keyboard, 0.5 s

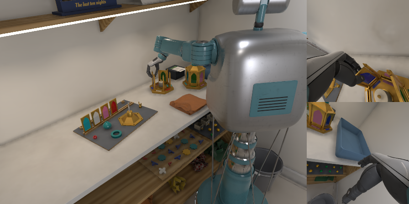R 662 591 1333, 0 100 0, -8 0 100, 96, tips 15 -12 123, 21 106 124, 4 106 125. L -36 612 1459, -5 100 -3, 99 5 15, 11, tips 15 -34 124, 21 -60 125, 4 -60 126. Base. Camera 733, -3 50 87, 100 6 0

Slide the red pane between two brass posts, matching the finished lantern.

L> r18
